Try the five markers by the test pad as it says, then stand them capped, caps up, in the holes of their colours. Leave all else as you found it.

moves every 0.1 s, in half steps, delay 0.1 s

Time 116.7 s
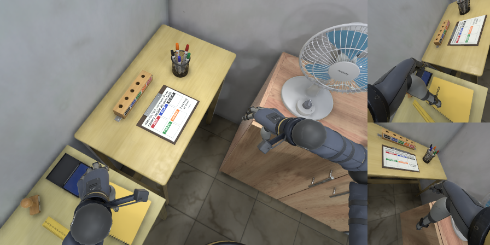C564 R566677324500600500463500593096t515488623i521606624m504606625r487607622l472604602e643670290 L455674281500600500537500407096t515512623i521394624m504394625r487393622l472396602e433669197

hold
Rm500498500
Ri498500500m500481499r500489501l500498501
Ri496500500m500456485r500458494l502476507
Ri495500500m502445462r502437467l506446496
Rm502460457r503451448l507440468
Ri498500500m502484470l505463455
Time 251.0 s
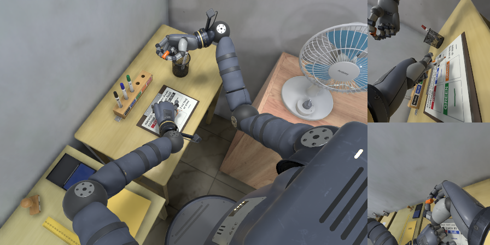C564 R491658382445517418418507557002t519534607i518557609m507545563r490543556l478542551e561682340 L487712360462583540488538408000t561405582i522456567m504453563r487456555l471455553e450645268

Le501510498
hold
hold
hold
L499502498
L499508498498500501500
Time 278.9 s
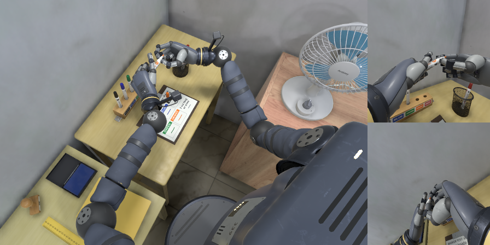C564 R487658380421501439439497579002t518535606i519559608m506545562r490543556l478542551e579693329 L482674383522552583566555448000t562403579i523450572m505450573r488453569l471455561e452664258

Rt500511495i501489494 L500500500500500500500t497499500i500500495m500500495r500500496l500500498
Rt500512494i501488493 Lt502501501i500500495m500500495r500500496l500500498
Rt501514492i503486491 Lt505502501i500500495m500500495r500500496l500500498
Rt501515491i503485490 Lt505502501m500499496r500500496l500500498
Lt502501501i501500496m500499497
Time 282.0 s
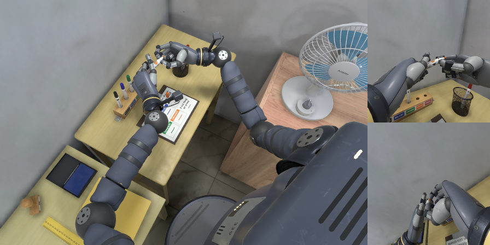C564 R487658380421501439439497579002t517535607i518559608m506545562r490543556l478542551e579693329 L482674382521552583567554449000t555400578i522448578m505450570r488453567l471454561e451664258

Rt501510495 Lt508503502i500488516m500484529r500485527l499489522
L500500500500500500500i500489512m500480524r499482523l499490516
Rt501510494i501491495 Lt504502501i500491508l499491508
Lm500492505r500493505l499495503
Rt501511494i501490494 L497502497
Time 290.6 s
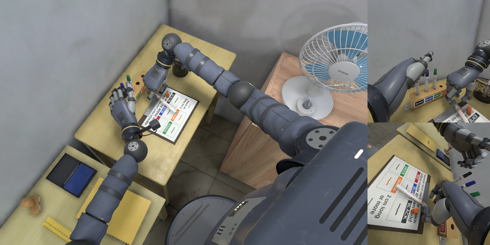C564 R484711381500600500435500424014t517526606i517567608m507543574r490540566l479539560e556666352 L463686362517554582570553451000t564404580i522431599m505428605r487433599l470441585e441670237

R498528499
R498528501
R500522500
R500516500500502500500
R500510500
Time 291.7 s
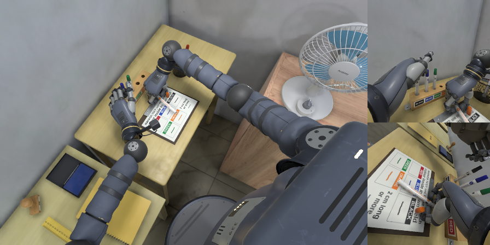C564 R484718381500600500434500425014t517526606i517567608m507543574r490540566l479539560e555668350 L463686362517554582570553451000t564404580i522431599m505428605r487433599l470441585e441670237

Ri501495500
Ri501495500
Rt501501500i501495500
Rt500502500i500495500
Rt500503500i500495500
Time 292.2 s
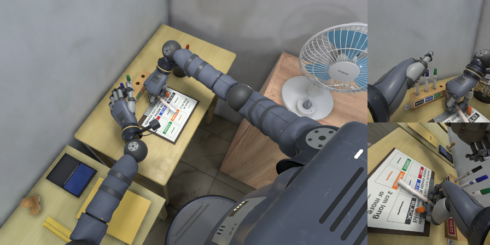C564 R484718381500600500434500425005t517531606i519559608m507543574r490540566l479539560e555668350 L463686362517554582570553451000t564404580i522431599m505428605r487433599l470441585e441670237

Rt500502499i500497498
Rt502512494i503489492m500501498r500500498l500500498
Rt503521487i505481485m500500497r500500497
Rt504524485i504479484m500500497r500500497l501500497
R500496500t504522486m500500497r500500497
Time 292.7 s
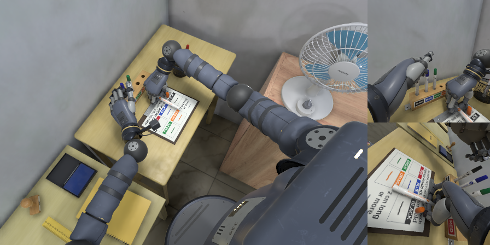C564 R484718381500600500434500425000t517535605i522556607m507544572r490540564l479539558e555668350 L463686362517554582570553451000t564404580i522431599m505428605r487433599l470441585e441670237

R500492500t504523486i505477483m500500497r500500497l501501497
R500486500m500500497r500500497
R500480500m500500497r500500497l500500498
R500472500m500500497r500501497l500500498
R500462500
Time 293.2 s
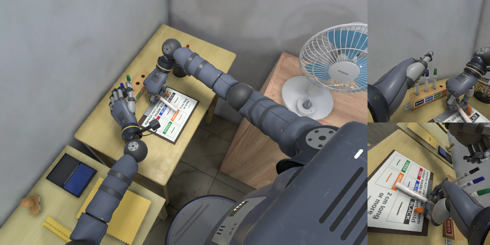C564 R484716381500600500434500425000t517536605i519556608m507544567r490540560l479540554e556667351 L463686362517554582570553451000t564404580i522431599m505428605r487433599l470441585e441670237

R500448500m500500497r500501498l500501498
R500440500
R500442500
R500454500m500501499r499501499l500501499
R500470500
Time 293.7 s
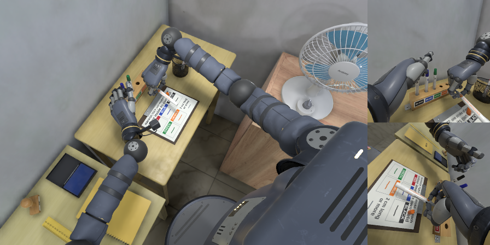C564 R484702381500600500434500425000t517536605i519556608m507544564r491541557l479541552e557664353 L463686362517554582570553451000t564404580i522431599m505428605r487433599l470441585e441670237

R500486500
hold
hold
R501492498502504499500
R501484498502512499500
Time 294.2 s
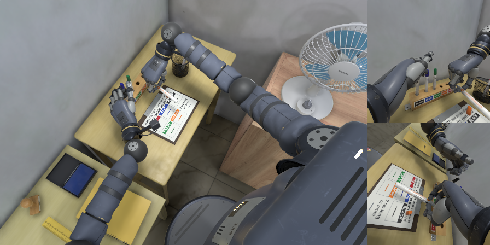C564 R484698381500600500434500425000t517536605i519556608m507545563r490542556l478542551e557663354 L463686362517554582570553451000t564404580i522431599m505428605r487433599l470441585e441670237

R504472499504522501500
R504462499506530500500
R506454498508534500500
R506452498509536502500
R504452499509538502500
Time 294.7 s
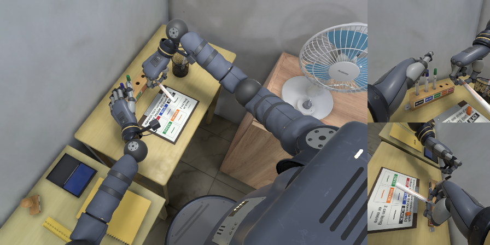C564 R485690381500600505420503441000t517536605i519556608m507545563r490542556l478542551e563666354 L463686362517554582570553451000t564404580i522431599m505428605r487433599l470441585e441670237

R504452499509538502500
R504454499508536500500
R506454498508536500500
R503452497509538502500
R503454497509538502500
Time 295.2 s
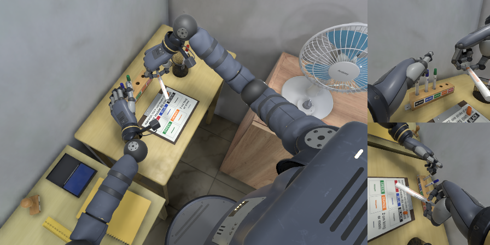C564 R486677381502599513404506472000t517536605i519556608m507545563r490542556l478542551e568667355 L463686362517554582570553451000t564404580i522431599m505428605r487433599l470441585e441670237

R504460499508538500500
R504466499510536499500
R504476499510536499500
R502484499509536502500
R501488498509538502500
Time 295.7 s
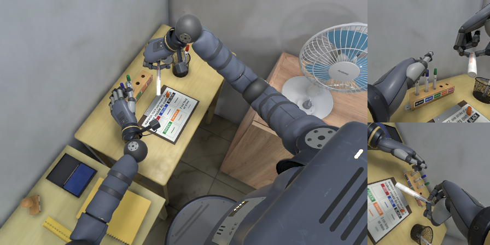C564 R487668381508598520400506507000t517536605i519556608m507545563r490542556l478542551e568666355 L463686362517554582570553451000t564404580i522431599m505428605r487433599l470441585e441670237

R501490498508538500500
R501490498508536500500
R500490500511536501500
R500490500511538501500
R502488499508538500500 L503498503501500502500
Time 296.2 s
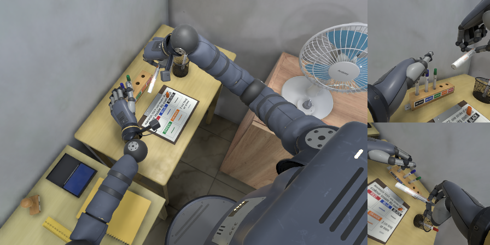C564 R488665381514596524409503541000t517536605i519556608m507545563r490542556l478542551e565666355 L463686362517554582570553451000t564404580i522431599m505428605r487433599l470441585e441670237

R501488498508536500500 L508494506
R501490498508534500500 L511492510
R502492499508528500500 L511494510
R500496500506520500500 L508496506
R500498500502512499500t504522486i506477481r500501499 L503496503
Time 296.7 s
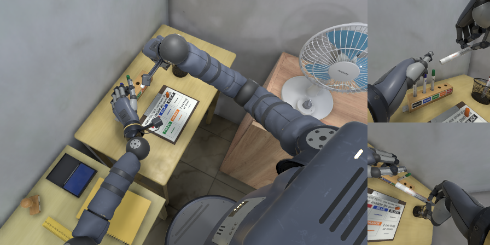C564 R488662381521594526427498568000t517536605i519556608m507545563r490542556l478542551e559665354 L465685364516554583569553451000t564404580i522431599m505428605r487433599l470441585e442670239

hold
hold
hold
L503496505503498503500
L507492511508496508500
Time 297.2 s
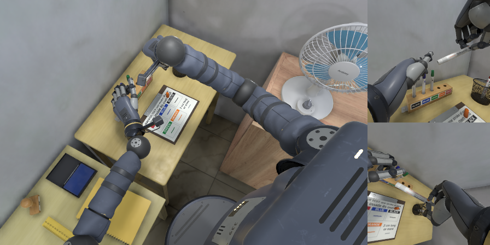C564 R488662381523594526431497572000t517536605i519556608m507545563r490543556l478542551e558665354 L465685365516554583569553451000t564404580i522431599m505428605r487433599l470441585e442670240

L513486519514492515500
L515482527520488522500e537520531
L519478532523486523500e543518538
L519478532525486522500e544514540
L517480526522488519500
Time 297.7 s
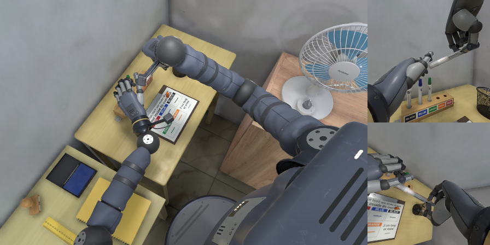C564 R488662381523594526431497572000t517536605i519556608m507545563r490543556l478542551e558665354 L468680371502543590564569465000t564404580i522431599m505428605r487433599l470441585e450674246

L513484519514492515500
L507490511508496508500
L501496504503498503500
hold
hold
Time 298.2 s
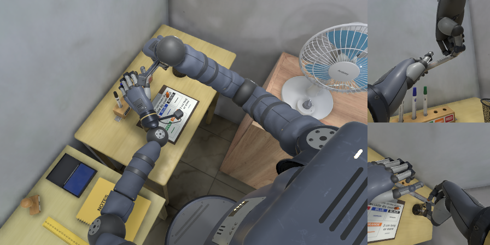C564 R488662381523594526430497572000t517536605i519556608m507545563r490543556l478542551e558665354 L470676375492532594557579478000t564404580i522431599m505428605r487433599l470441585e456675252

hold
L505496505i500509491m500511490r500510490l501507492
L511494510
L516490514i500509490m500510490r501509490l500507491
L517488516i500507490m500507489r501507489l500505491
L519488518i500506490m500506489r500506489l501504491
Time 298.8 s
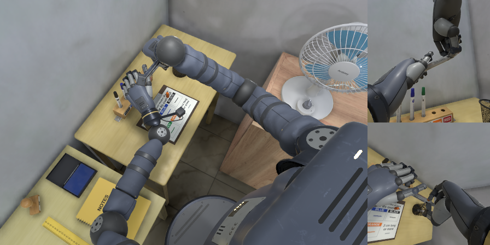C564 R488662381523594526430497572000t517536605i519556608m507545563r490543556l478542551e558665354 L472675377492532594557579478000t564404580i522440590m505439595r488443589l470448577e458675254

L519488518i500506490m500507488r500506489l500504491
L519488516i500506489m500507488r500506488l500504491e510488520
L517488516i500505489m500506488r500505488l500503491e506482521
L514490515i500499500m500499500r500499500l500500501e503482520
L509492512t498499500i500500499m500500499r500500499l500499500e500482516
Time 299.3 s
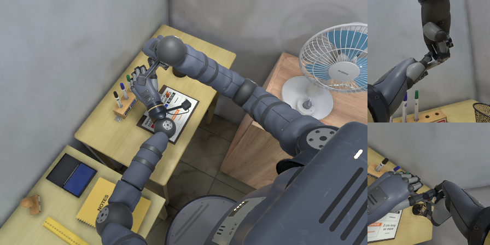C564 R489661381523594526430497572000t517535605i519556608m507545563r490543556l478542551e558665354 L477673382491532594557579478000t564404580i522451573m505450575r488453570l471455562e461672259

L505496509t497499500i500500498m500500498r500500499l500500499e497484513
Lt496498499i500500497m500501497r500500498l500500499e496486509
L501498502t496498499i500500496m500500496r500500497l500500499
Lt496498499i500500496m500500496r500500497l500500499
Lt496498499i501501495m500500495r500500496l500500498
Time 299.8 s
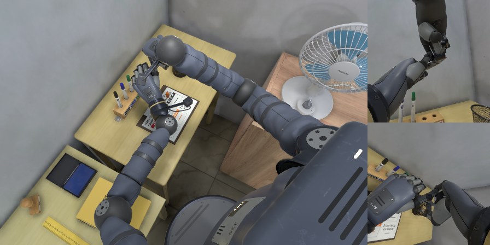C564 R488661381523594526431497572000t517536605i519556608m507545563r490543556l478542551e558664354 L478672384491532594557579478000t560402579i522451572m505450572r488453568l471454561e461669262

Li501500495m500500495r500500496l500500498
Lt498499500i500500495m500500495r500500496l500500498
L502498499t498500500i500500495m500499496r500500496l500500498
Rt503517491i504481486 Lt501501501i500500495m500499496r500499496l500500498
Rt501506497i501493496 Lt505502501i500500495m500499495r500499497l500500498
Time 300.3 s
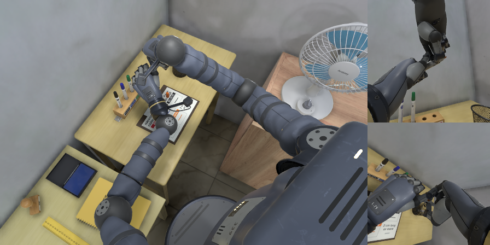C564 R488661381523594526431497572000t517535605i519556608m507545563r490543556l478542551e558664354 L478672384491532594557579478000t556400578i522454568m505450566r488453562l471454558e461669262

Rt500499500i500501500 Lt508504502r500499497
Rt500498500i500502500 Li500500495r499499496l500500498
R503502503t500496501i500502500 Lm500499495
R508498508t500495501i499503499 Li501499495r500499496l500500498
R514490515t500491500i499509499m500499505r500499504l500498504 Li501499496m500499495
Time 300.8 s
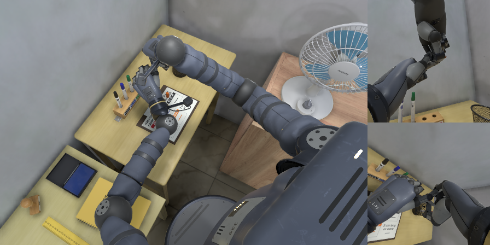C564 R489661381523594526430497572004t517533605i518559608m507545563r490543556l478542551e558664354 L478672384491532594557579478000t562403579i522456563m505450564r487454558l471454555e461669262

R523484523t500492500m500499506r500499503l500499503 Li500499496m500499496r500499497
R530482527501500502500t500498500i499505500m500500506r500498506l501498506 L499504496498502499500i500499497l500500499
R538486519496500507500m499500506r500499504l501499504e539498512 L498506492492506492500i500499497m500499496r500499497
R546494509489498513500m499500505l501499504 L497508490486510487500i500499497
R554504494484498519500r500500502l500500502 L494510487481514482500m500499496r500499497l500500499
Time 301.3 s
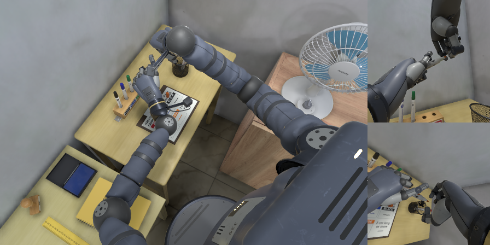C564 R495658386521595525431497572015t517526606i517568607m507544570r490541562l479539557e564663356 L478672384494535594558577475000t563403579i523457558m505451564r488454556l471454554e459669261

R557514483480498524500r500500502l500500502 L496512485476516480500
R554524479476498527500m500500501r500500502 L495514483476516480500i500498499m500499496e462480481
R545534482478498527500i500499500r500500502 L496512486478514481500l500500499
R520552490481498522500 L497508490486508487500r500499497
R491570498486498516500t500500501 L498504494492504494500
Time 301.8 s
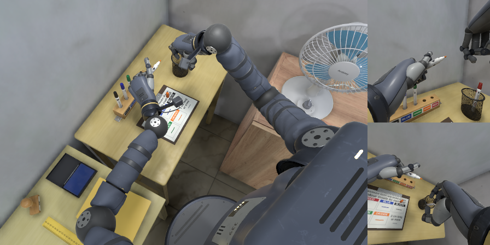C564 R508663382499600507430494571014t517526606i517568608m506543574r490541565l479539560e581674351 L478676380514552585566559453000t563403579i523457557m505452563r488455556l471455553e451665256

R468586504489500511500 L498502499495502497500l500500499
R456594507492500508500
R450598507492500510500
R452598507494500510500 Ll500500499
R462592506496500507500
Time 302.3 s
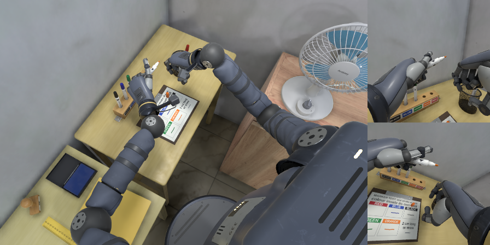C564 R500686383487599496430493571014t517526607i517567608m506543574r490541566l479539560e584685340 L478677379517555582566555450000t563403579i523456557m505452563r488455555l471455552e449664255

R474584505497500505500
R486574502 Ll500500499
R494560500499500502500
R498540501
R500524500
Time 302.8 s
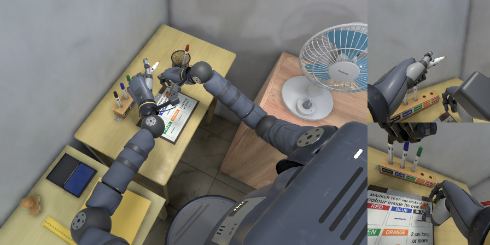C564 R494707383483598493430493571014t517526607i517567608m506543574r490541566l479539560e584690333 L478677379517555582566555450000t563403579i523456557m505452563r488455555l471456551e449664255

Ll500500499
hold
hold
hold
Lt500503504i500499497m500500496r500500498l499500499
R500500500 Lt499504507
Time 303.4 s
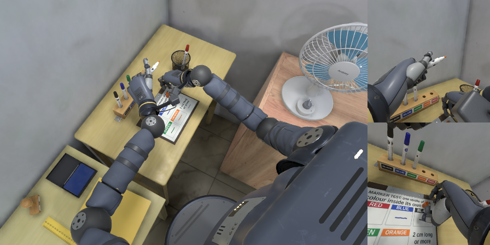C564 R494710383482598493430493571014t517526607i517567608m506543574r490541566l479539560e585691332 L478677379517554582566555450000t563403579i523456557m505452563r488455555l471456550e449664255

hold
Lt499502504i500498499
Lt497500501m500498496
Lt496499500
hold
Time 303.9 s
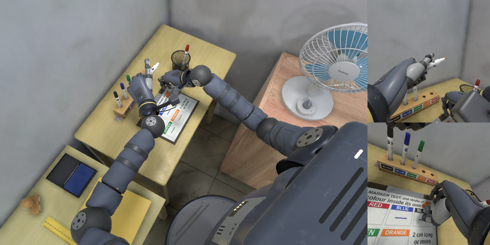C564 R494710383482598493430493571014t517526607i517567608m506543574r490541566l479539560e585691332 L478677379517554582566555450000t563406583i523457555m505454563r488456555l470457549e449664255

hold
hold
R498504501501500498500
R496512501503500497500
R496520501503500497500
R498528501503500497500
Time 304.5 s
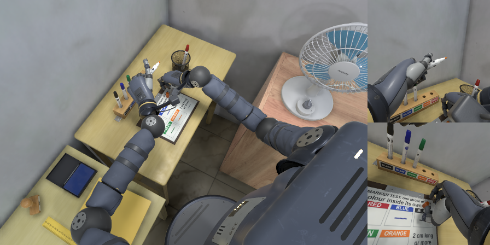C564 R493712384484599494430493571014t517526607i517567608m506543574r490541566l479539560e584691332 L478677379517554582566555450000t560404582i523457555m505454563r488456555l470457549e449664255

R500528500
R500522500
R500514500
R500508500
hold
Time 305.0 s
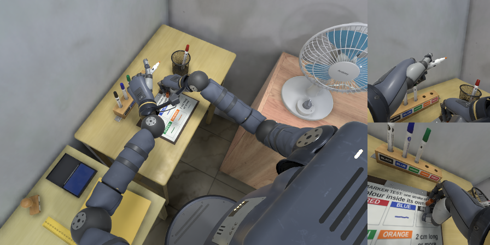C564 R493718384485599495430493571014t517526607i517567608m506543574r490541566l479539560e584692330 L478677379517554582566555450000t560404582i523457555m505454563r488456555l470457549e449664255

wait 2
Rt501505500i501495500
hold
Ri501495500
Ri500495500
Rt500501500i500495500
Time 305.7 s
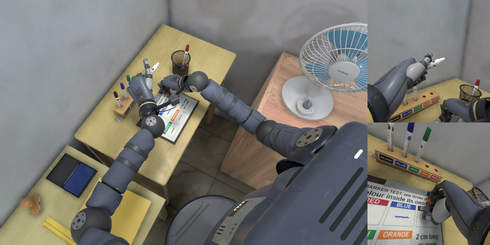C564 R493718384485599495430493571007t518531607i518562608m506543574r490541566l479539560e584692330 L478677379517554582566555450000t560404582i523457555m505454563r488456555l470457549e449664255

Rt500502500i500495500
Rt500503500i501495500
Rt500500499i500499499
Rt500503497i501496497m500500499r500500499l500500499
Rt501507495i501493495m500500497r500500497l501500497
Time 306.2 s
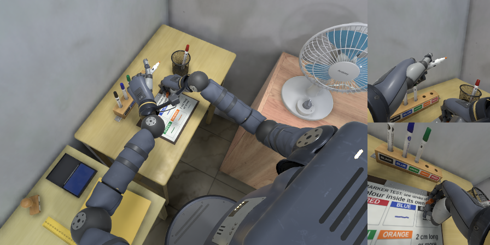C564 R493718384485599495430493571003t518532607i519558609m506543574r490541566l479539560e584692330 L478677379517554582566555450000t560404582i523457555m505454563r488456555l470457549e449664255

Rt501510495i502491495
Rt501509496m500500497r500500497l501501497
R500494500t501510496i502490495m500500497r500500497l501500497
R500484500m500500497l500500498
R502468499t500510495m500500497r500500497l500500498
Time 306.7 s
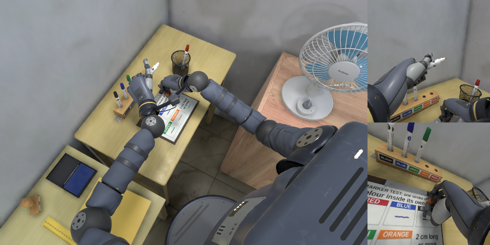C564 R493718384485599495430493571002t518533606i519557608m506543570r490541561l479540556e584692330 L478677379517554582566555450000t560404582i523457555m505454563r488456555l470457549e449664255

R502452499
R504438499495500503500i501490494m500500497r500501497l500501498
R509432495490498509500
R517432493484498517500t501510495m500500497l500501498
R523432494477500523500m500501498r499501499
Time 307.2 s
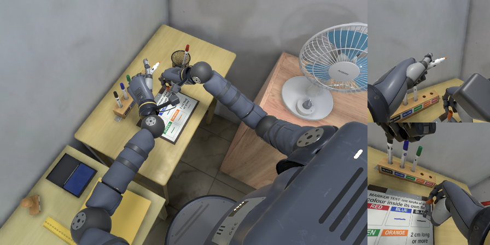C564 R494704383482598492430493571002t518533607i518558608m506543565r490541558l479540553e584690334 L478677379517554582566555450000t560404582i523457555m505454563r488456555l470457549e449664255

R527434493474500526500
R527436493472500526500
R527436493472500526500m500501499r500501499l500501499e507502496
R529436492472500528500e503504495
R527434491472500528500
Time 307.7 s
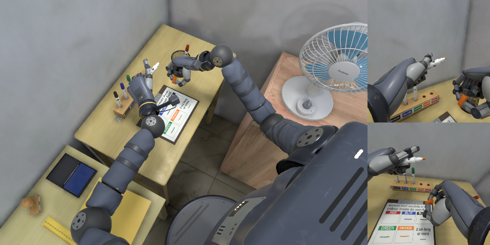C564 R500686381460587470432494573003t518533607i518557608m506545563r490542556l478541551e588689334 L478677379517554582566555450000t560404582i523457555m505454563r488456555l470457549e449664255

R527436491472500528500
R523438494474498528500
R516440500474498526500
R499444511472500526500
R480452524472500528500
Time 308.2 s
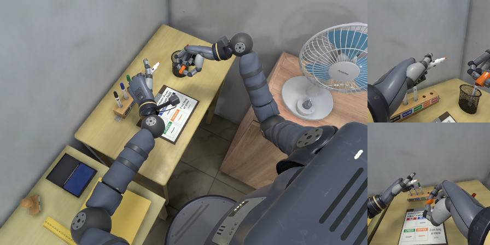C564 R506668378441564451433495574003t518533607i518557608m506545563r490543556l478542551e588689334 L478677379517554582566555450000t560404582i523457555m505454563r488456555l470457549e449664255

R466460534472500528500
R458464538474500526500
R456474528478500520500
R457488511485500514500
R463500493490502509500
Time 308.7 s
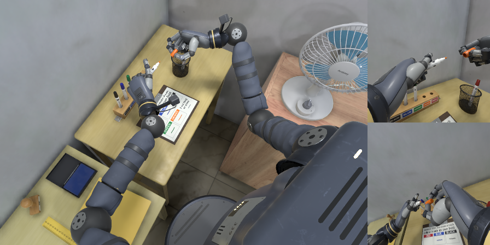C564 R497656386429535439434497575003t518533607i518557608m506545563r490543556l478542551e576687338 L478677379517555582566555450000t560404582i523457555m505454563r488456555l470457549e449664255

R473508482
R483510482
R491508490
hold
hold
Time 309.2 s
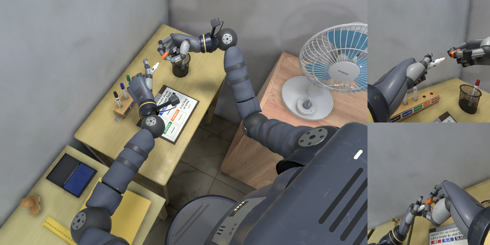C564 R490657383428529438434498575003t518533607i518557608m506545563r490543556l478542551e572688335 L478677379517554582566555450000t560404582i523457555m505454563r488456555l470457549e449664255

hold
L503496503502502499500
L508492508502504501500
L511492511501504502500
L509490512501504502500
L509492510
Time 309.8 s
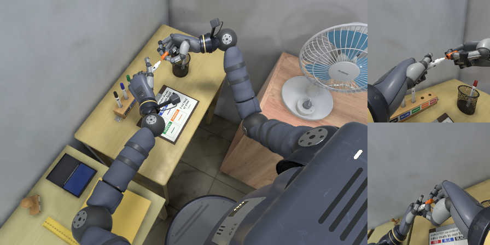C564 R490658383427529438434498575003t518533607i518557608m506545563r490543556l478542551e572688335 L479676380518554582565556449000t560404582i523457555m505454563r488456555l470457549e450664257

L508494506
L508496506
L508494508
L509494510
L508496508
